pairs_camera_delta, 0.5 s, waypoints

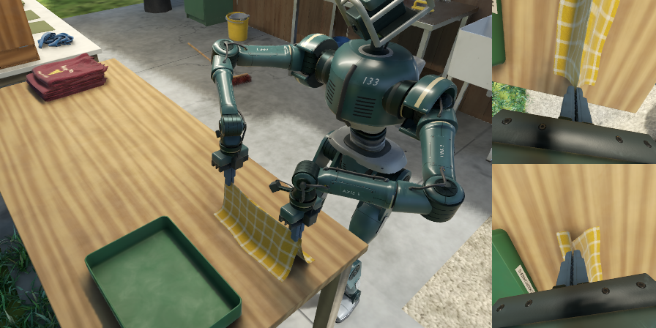R -53 54 1201, -5 80 60, 77 -35 54, 2. L 139 198 1024, -4 81 59, 77 -35 53, 2. Base. Camera 926, 0 -78 -62

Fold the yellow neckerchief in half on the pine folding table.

R: position x=-20 y=+0 z=-55 rotation rx=-3.0 ry=-2.3 rz=+2.8 grip=-2 | L: position x=-20 y=+0 z=-56 rotation rx=-2.5 ry=-2.1 rz=+2.6 grip=-2 | base forward=+0 left=+0 turn_left=+0.0
